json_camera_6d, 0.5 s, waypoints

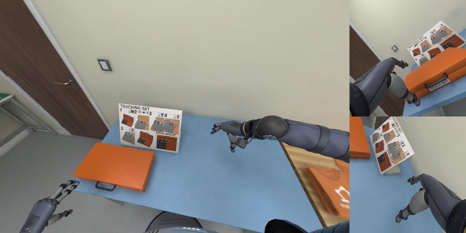R 224 111 545, 1 70 72, -52 -61 59, 96, tips 15 -12 123, 24 106 124, 7 107 125, -10 40 66, -22 39 59. L -431 340 489, 11 8 99, -13 99 -7, 96, tips 15 12 123, 23 -103 125, 7 -106 125, -10 -40 66, -21 -39 59. Base. Head -3 46. Camera 752, 0 -70 -72
{"right": {"position": [0.224, 0.111, 0.545], "rotation": [-0.852, 0.380, -0.362, -0.524, -0.610, 0.595], "gripper": 0.096, "thumb": [0.015, -0.012, 0.123], "index": [0.024, 0.106, 0.124], "middle": [0.007, 0.107, 0.125], "ring": [-0.010, 0.040, 0.066], "little": [-0.022, 0.039, 0.059]}, "left": {"position": [-0.431, 0.340, 0.489], "rotation": [0.986, 0.117, -0.118, -0.126, 0.990, -0.067], "gripper": 0.096, "thumb": [0.015, 0.012, 0.123], "index": [0.023, -0.103, 0.125], "middle": [0.007, -0.106, 0.125], "ring": [-0.010, -0.040, 0.066], "little": [-0.021, -0.039, 0.059]}, "base": [0.000, 0.000, 0.000], "head": [-0.051, 0.800]}

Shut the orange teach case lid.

{"done": true}
